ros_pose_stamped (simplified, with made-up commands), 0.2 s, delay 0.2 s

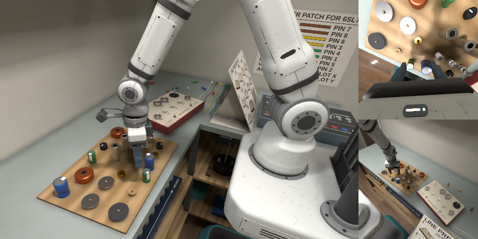R 455 127 92, 0 -1 -100, 59 -81 1, 64. Base. Camera 174 557 537, 29 -80 -52, -93 -37 6
pose: {position: {x: 0.4547, y: 0.1272, z: 0.0924}, orientation: {x: 0.951, y: 0.309, z: -0.002, w: 0.004}}
gripper: {position: 0.0638}
base: {forward: 0.0000, left: 0.0000, turn_left: 0.000}

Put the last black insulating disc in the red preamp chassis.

pose: {position: {x: 0.4371, y: 0.2258, z: 0.0720}, orientation: {x: 0.951, y: 0.309, z: -0.001, w: 0.000}}
base: {forward: 0.0001, left: 0.0000, turn_left: -0.001}
